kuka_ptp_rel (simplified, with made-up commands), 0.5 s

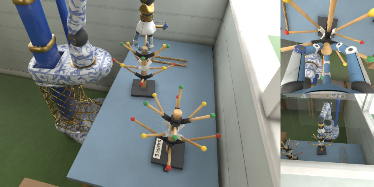R joints 19 10 0 94 0 76 95, 453 -136 288, -1 -1 -100, -40 -92 1, 25, tips 0 -20 144, 14 11 145, -21 10 145. Torso joints 457. Base. Camera 487 -980 819, -5 70 -71, 100 8 1

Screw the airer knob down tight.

PTP_REL {A1 0.88, A2 0.13, A3 1.05, A4 -0.13, A5 -0.34, A6 0.05, A7 -13.45}
GRIP(28.1)
SET_thumb({thumb_x -1.0, thumb_y -23.4, thumb_z 12.3})
SET_index({index_x 35.4, index_y 10.3, index_z 24.2})
SET_middle({middle_x -31.3, middle_y 24.3, middle_z 23.6})
